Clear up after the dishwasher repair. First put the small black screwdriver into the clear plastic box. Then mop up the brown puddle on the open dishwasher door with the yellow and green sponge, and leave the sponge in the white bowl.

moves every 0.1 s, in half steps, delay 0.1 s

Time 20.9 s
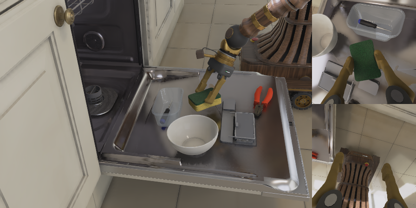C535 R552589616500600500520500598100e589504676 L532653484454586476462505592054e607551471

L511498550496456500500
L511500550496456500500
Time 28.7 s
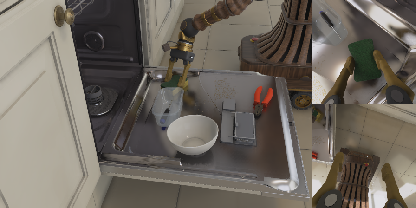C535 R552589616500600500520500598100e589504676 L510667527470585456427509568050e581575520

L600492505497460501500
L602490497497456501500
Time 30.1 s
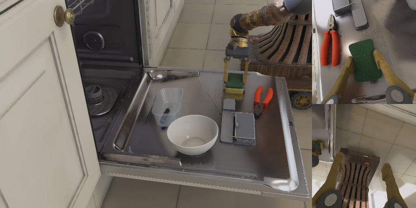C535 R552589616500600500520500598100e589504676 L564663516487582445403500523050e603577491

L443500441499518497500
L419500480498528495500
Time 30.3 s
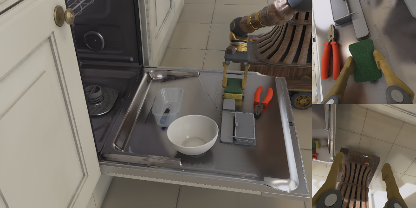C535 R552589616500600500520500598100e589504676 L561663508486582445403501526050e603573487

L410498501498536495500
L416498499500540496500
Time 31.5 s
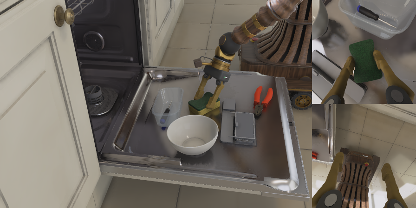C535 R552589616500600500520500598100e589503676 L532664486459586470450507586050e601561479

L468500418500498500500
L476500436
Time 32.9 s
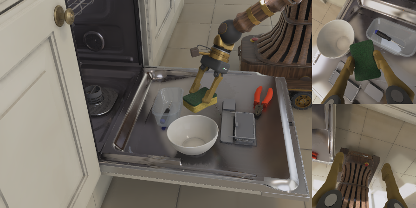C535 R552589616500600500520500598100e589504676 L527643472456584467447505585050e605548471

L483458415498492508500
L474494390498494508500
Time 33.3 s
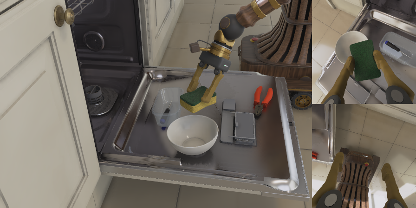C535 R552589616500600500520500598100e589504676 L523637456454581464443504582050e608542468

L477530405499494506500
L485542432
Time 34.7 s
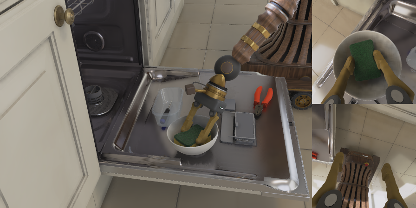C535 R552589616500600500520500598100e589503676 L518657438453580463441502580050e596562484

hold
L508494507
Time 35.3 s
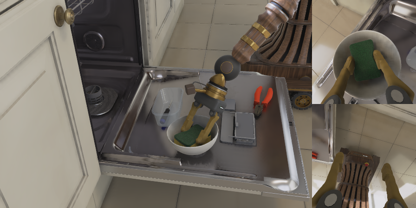C535 R552589616500600500520500598100e589504676 L518657438453580463441502580050e596562484

hold
hold
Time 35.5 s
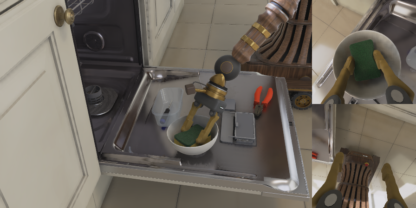C535 R552589616500600500520500598100e589504676 L518657438453580463441502580050e596562484

L506494506
hold
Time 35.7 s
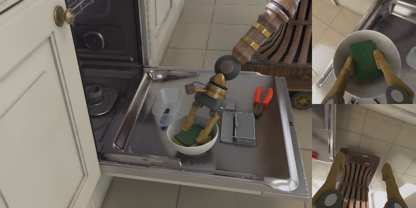C535 R552589616500600500520500598100e589504676 L518657438453580463441502580052e596562483

hold
hold
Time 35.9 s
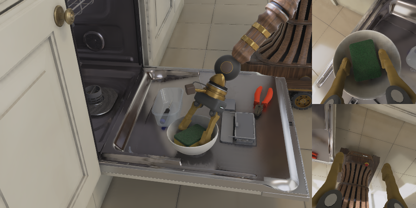C535 R552589616500600500520500598100e589504676 L518657438453580463441502580083e596562483

hold
L510482508
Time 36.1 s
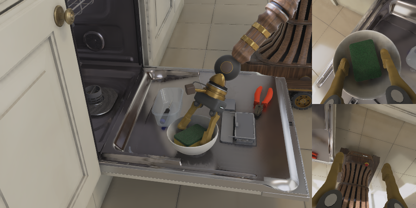C535 R552589616500600500520500598100e589504676 L518657438453580463441502580084e596562483

L514462512
L522434514
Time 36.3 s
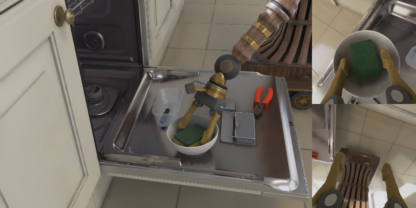C535 R552589616500600500520500598100e589504676 L519656438453580463441502580084e597561483

L528410520499500502500
L534394526
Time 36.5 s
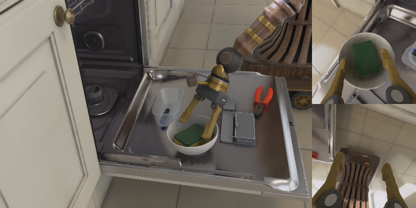C535 R552589616500600500520500598100e589504676 L520650440453580463441503580084e600556477

L539392529
L537406528
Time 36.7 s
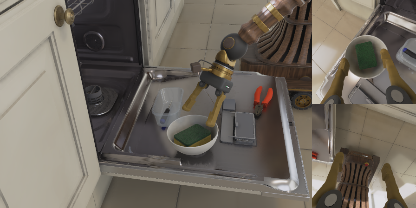C535 R552589616500600500520500598100e589504676 L523640442452579462441503580084e605547470

L531428522
L524454515
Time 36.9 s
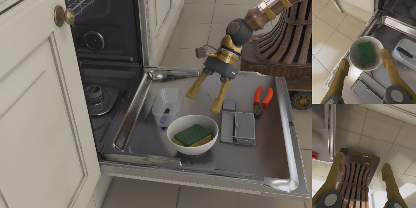C535 R552589616500600500520500598100e589504676 L526631444452579462441503580084e610539466

hold
L507492504
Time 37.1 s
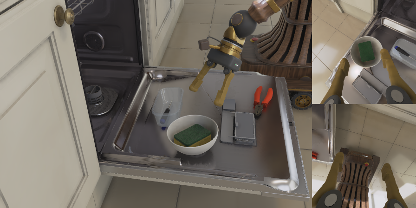C535 R552589616500600500520500598100e589504676 L528628446452579462441502580084e613535464

hold
hold
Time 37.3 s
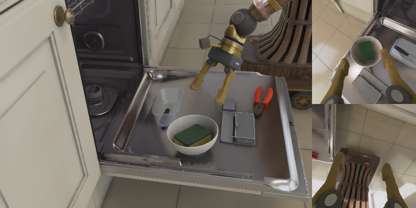C535 R552589616500600500520500598100e589504676 L528627446453580462441502580084e614534464

hold
hold
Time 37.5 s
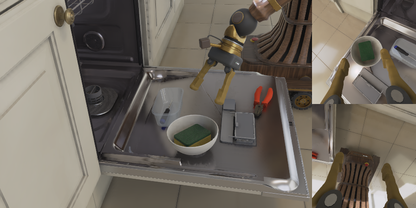C535 R552589616500600500520500598100e589504676 L528627446453580463441503580084e614534464

hold
L502500501
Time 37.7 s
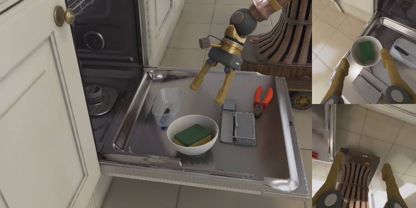C535 R552589616500600500520500598100e589504676 L528627446453580463441502580084e614534464

hold
L503500499
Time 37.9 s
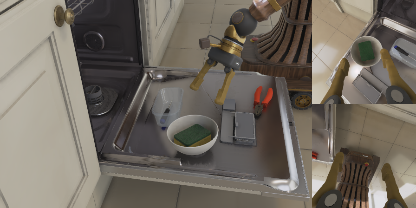C535 R552589616500600500520500598100e589504676 L528627446453580463441502580084e614534464

L503500499
hold
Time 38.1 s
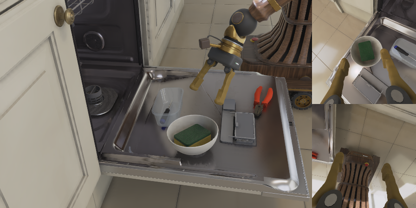C535 R552589616500600500520500598100e589504676 L528627446453580463441502580084e614534464

hold
hold
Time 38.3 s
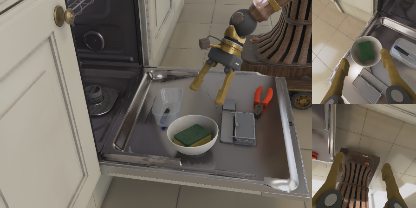C535 R552589616500600500520500598100e589504676 L528627446453580463441502580084e614534464

hold
hold
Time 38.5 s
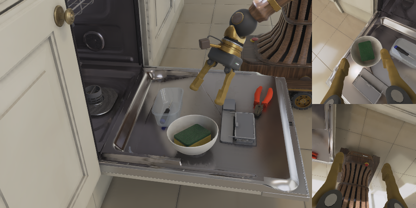C535 R552589616500600500520500598100e589504676 L528627446453580463441502580084e614534464

hold
hold
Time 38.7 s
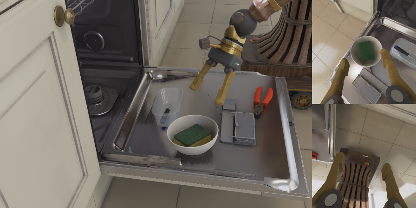C535 R552589616500600500520500598100e589504676 L528627446453580463441502580084e614534464

hold
hold
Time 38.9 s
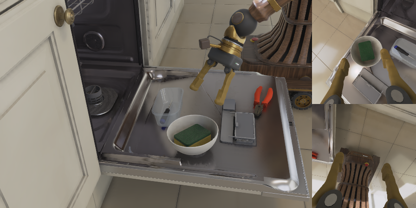C535 R552589616500600500520500598100e589504676 L528627446453580463441502580084e614534464

hold
hold
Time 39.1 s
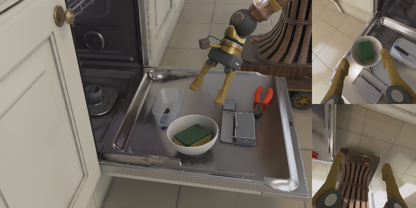C535 R552589616500600500520500598100e589504676 L528627446453580463441502580084e614534464

hold
hold
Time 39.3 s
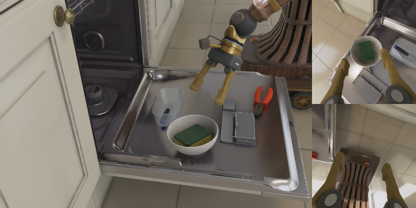C535 R552589616500600500520500598100e589504676 L528627446453580463441502580084e614534464

hold
hold
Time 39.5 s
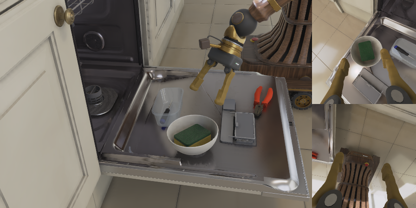C535 R552589616500600500520500598100e589504676 L528627446453580463441502580084e614534464

done
